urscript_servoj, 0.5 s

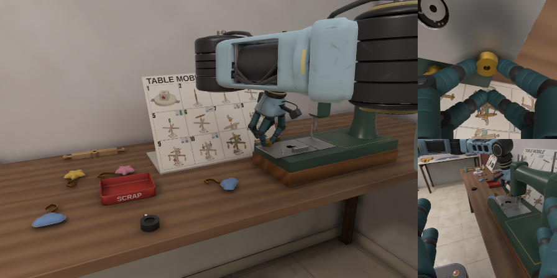R joints -8 44 38 102 -45 100 -148, 368 -337 265, 19 98 -7, 98 -20 -9, 112, tips 19 -66 131, 19 66 131, -19 66 131, -19 -66 131. L joints 86 24 -91 81 73 -83 -13, 573 98 95, 24 8 -97, -32 95 0, 18, tips 19 16 130, 19 -17 131, -19 -6 127, -19 6 127. Torso joints 618. Camera -162 516 370, 90 -31 -31, -33 -94 -2
servoj([-0.1315, 0.7666, 0.6701, 1.7720, -0.7892, 1.7376, -2.5828]) # right
rq_move(0) # right
set_thumb([0.019, -0.066, 0.131]) # right
set_index([0.019, 0.066, 0.131]) # right
set_middle([-0.019, 0.066, 0.131]) # right
set_ring([-0.019, -0.066, 0.131]) # right
servoj([1.5078, 0.4220, -1.5963, 1.4217, 1.2724, -1.4492, -0.2240]) # left
rq_move(215) # left
set_thumb([0.019, 0.016, 0.130]) # left
set_index([0.019, -0.017, 0.131]) # left
set_middle([-0.019, -0.006, 0.127]) # left
set_ring([-0.019, 0.006, 0.127]) # left
set_torso([0.618])

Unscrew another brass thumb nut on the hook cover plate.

servoj([-0.1232, 0.7776, 0.6742, 1.7784, -0.7799, 1.7315, -2.5639]) # right
servoj([1.5025, 0.2262, -1.5510, 1.1019, 1.3622, -1.7539, 0.9513]) # left
rq_move(249) # left
set_thumb([0.019, 0.004, 0.126]) # left
set_index([0.019, 0.003, 0.123]) # left
set_middle([-0.019, 0.002, 0.123]) # left
set_ring([-0.019, -0.002, 0.123]) # left
set_torso([0.610])
